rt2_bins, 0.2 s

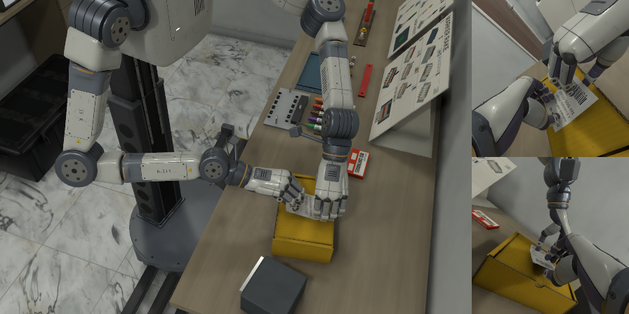R 508 -140 105, 52 18 -83, 79 28 55, 17, tips 15 29 123, 21 59 125, 4 61 125, -13 60 122, -27 64 110. L 576 -117 90, 1 0 -100, -33 94 0, 32, tips 15 -23 125, 21 -71 125, 4 -70 125, -13 -71 122, -27 -73 109. Base. Camera 720 -780 986, -34 58 -74, 86 51 0

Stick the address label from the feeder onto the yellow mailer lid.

0 124 127 128 124 138 128 199 128 128 128 128 128 128 128 128 128 128 128 128 128 128 128 128 128 128 128 128 128 168 128 128 127 128 128 128 128 128 128 128 128 128 128 128 128 128 128 128
